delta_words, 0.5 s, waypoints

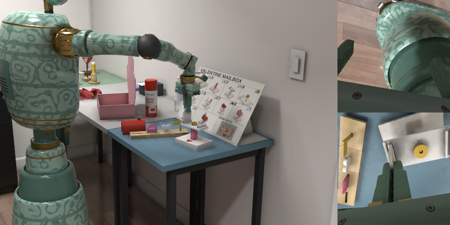R 83 555 1942, 0 100 -1, 64 0 -77, 3. L -530 781 2181, 0 100 0, 55 0 -83, 110. Base. Camera 1484, 0 28 96, 100 0 0

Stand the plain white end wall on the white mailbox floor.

R right 1 down 9 close 3 L right 0 B500500500
